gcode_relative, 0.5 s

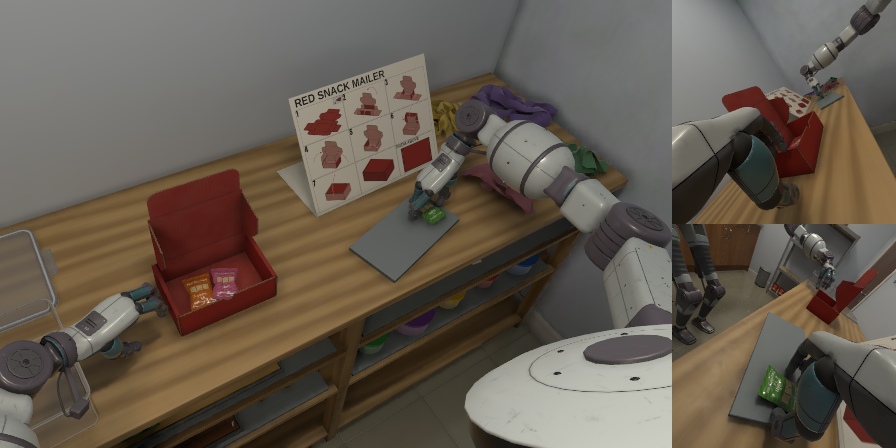R 758 -491 26, -1 0 -100, -8 100 0, 40, tips 22 17 146, 22 100 147, 9 54 93. L 724 242 86, 22 -45 -86, -38 77 -51, 57, tips 22 -19 153, 30 -97 154, 6 -97 154. Base. Camera 115 306 1034, 52 -41 -75, -53 -84 10

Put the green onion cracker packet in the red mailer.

T1 G91 G1 X0.1 Y0.1 Z-8.8 A0.0 B0.0 C0.0 S32.1
T1 M100 (thumb) 2.1 6.6 -10.8
T1 M100 (index) 2.5 -7.9 -10.8
